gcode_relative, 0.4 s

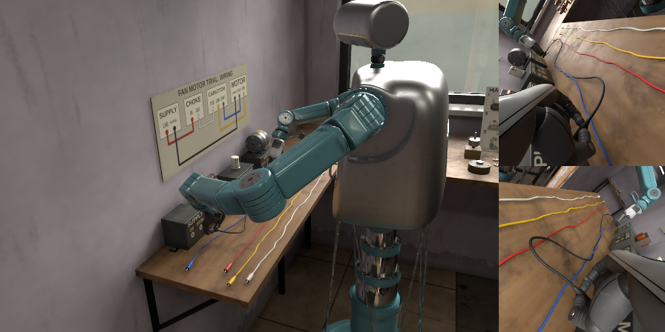R 471 -233 31, 21 0 -98, -7 100 -2, 1, tips 18 35 106, 19 57 107, 6 45 62. L 471 265 31, 21 4 -98, 6 100 5, 1, tips 18 -35 106, 19 -57 108, 6 -44 63. Base. Camera -126 1177 699, 41 -83 -38, -90 -43 -5

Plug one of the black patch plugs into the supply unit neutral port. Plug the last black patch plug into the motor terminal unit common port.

T1 G91 G1 X6.9 Y-2.6 Z-1.4 A-0.1 B1.8 C-0.5 S0.0
T2 G91 G1 X8.3 Y0.0 Z0.2 A0.2 B-4.5 C0.0 S0.0
